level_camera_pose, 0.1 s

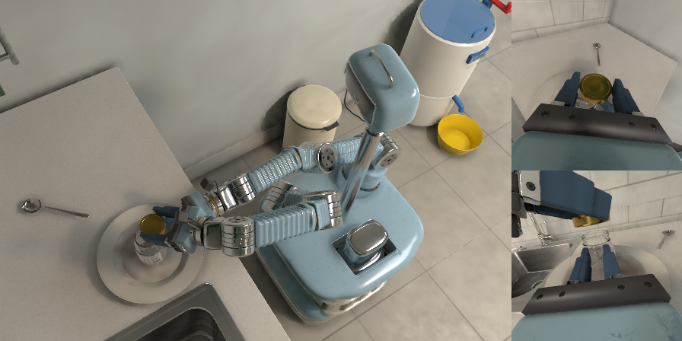R -197 1107 496, -82 -8 -57, -57 0 82, 24. L -212 1037 482, -88 37 29, 31 0 95, 59. Camera 2098, 2 85 52, 100 -2 0
R451777374418492443443500582024 L447759370412537529531500595059

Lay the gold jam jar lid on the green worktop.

L447759370412537529531500595046
